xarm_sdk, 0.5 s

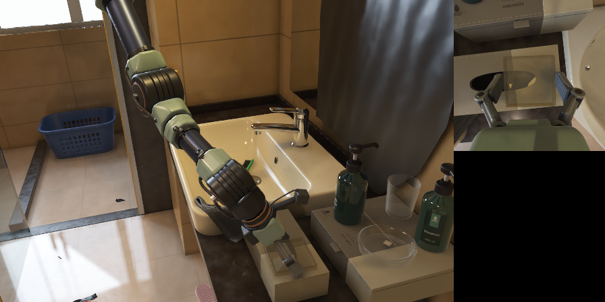R 513 272 75, 7 53 -85, 99 -13 0, 91. Base. Camera 1100 -31 677, -85 25 -47, 30 95 -5
arm.set_servo_cartesian([512.6, 271.5, 74.8, -179.9, -32.0, 82.3])
arm.set_gripper_position(808)
base.move(0.0, 0.0, 0.0)

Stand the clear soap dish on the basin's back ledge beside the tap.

arm.set_servo_cartesian([502.4, 277.9, 135.0, -179.9, -32.0, 82.3])
arm.set_gripper_position(770)
base.move(0.1, -0.2, 0.0)
